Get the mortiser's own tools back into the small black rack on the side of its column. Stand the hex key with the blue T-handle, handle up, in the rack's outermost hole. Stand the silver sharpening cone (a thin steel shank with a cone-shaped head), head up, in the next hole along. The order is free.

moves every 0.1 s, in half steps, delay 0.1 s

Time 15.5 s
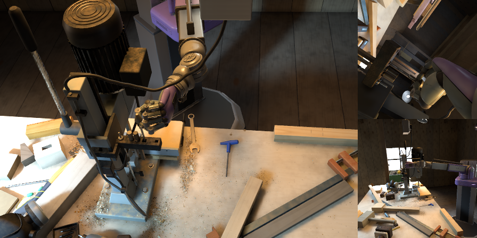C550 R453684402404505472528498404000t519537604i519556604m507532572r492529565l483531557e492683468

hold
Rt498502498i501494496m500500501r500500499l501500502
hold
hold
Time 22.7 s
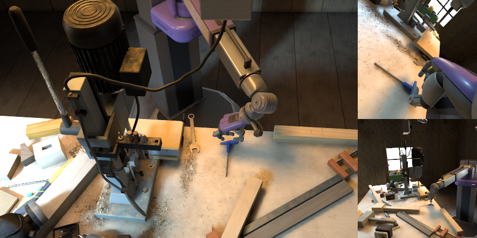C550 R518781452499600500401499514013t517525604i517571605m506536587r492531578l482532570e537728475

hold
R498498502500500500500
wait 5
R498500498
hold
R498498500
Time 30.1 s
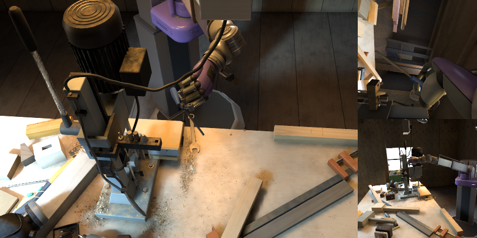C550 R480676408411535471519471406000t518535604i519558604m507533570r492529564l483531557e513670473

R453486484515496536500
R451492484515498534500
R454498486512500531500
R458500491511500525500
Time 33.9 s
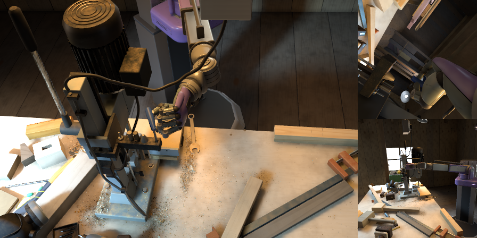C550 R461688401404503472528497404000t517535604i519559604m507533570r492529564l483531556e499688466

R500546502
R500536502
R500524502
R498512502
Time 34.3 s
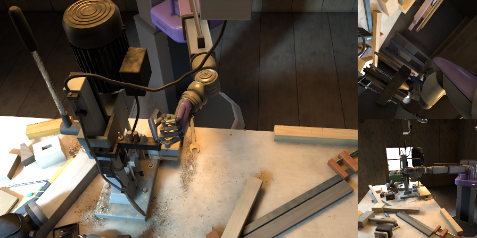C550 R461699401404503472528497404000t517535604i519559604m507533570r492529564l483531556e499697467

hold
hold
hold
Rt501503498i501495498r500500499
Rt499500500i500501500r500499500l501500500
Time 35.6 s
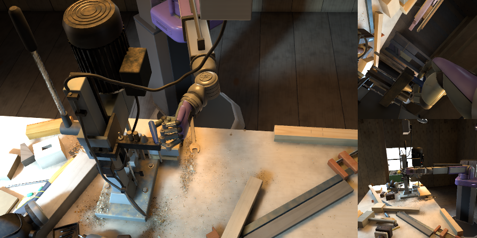C550 R461700401404503472528497404002t517531605i518564605m507533570r492529565l483531557e499698467

Rt500497499m500501507r500500506l500501504
Rm499502507l500501502
Rm499502505r499501503l500501502
Rm500501503r499502504l500501505
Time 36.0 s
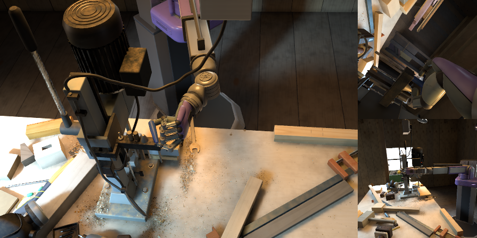C550 R461700401404503472528497404017t517522605i517573605m507535582r492529574l482532565e499698467

R509498505m500501502
R526496511
R547492516
R565486519m500500501l500500501
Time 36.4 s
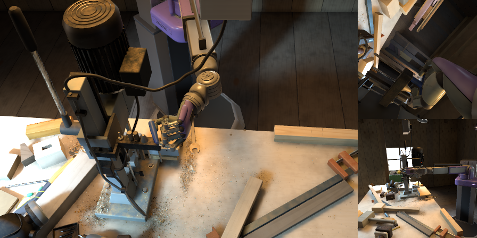C550 R464700401404503472528497404017t517522604i517574605m506536586r491531578l482532570e501698467

R572480523
R570476523
R559478520
R549480516
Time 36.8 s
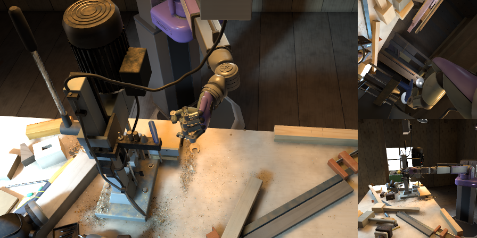C550 R478697406404503472528497404017t517522604i517574605m506536587r491531578l482532570e513695471

R532486510
R515492506
hold
hold
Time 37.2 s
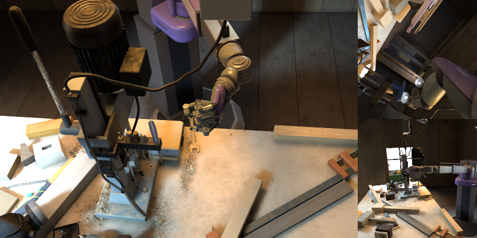C550 R485694408404503472528497404017t517522604i517574605m506536587r491531578l482532570e519693473

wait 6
R498498500
hold
hold
hold
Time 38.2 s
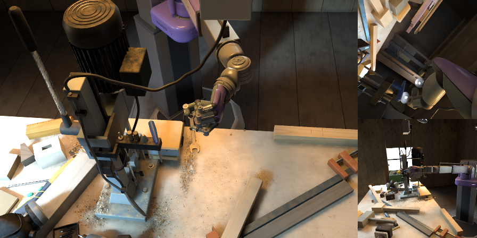C550 R485694408404503472528497404017t517522604i517574605m506536587r491531578l482532570e519693473

hold
hold
hold
hold
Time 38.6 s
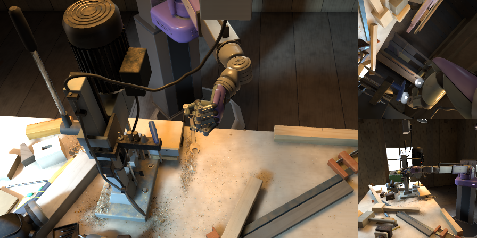C550 R485694408404503472528497404017t517522604i517574605m506536587r491531578l482532570e519693473

hold
hold
hold
hold
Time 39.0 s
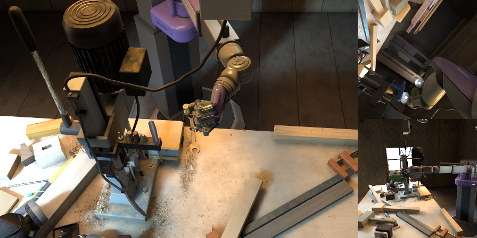C550 R485694408404503472528497404017t517522604i517574605m506536587r491531578l482532570e519693473

done
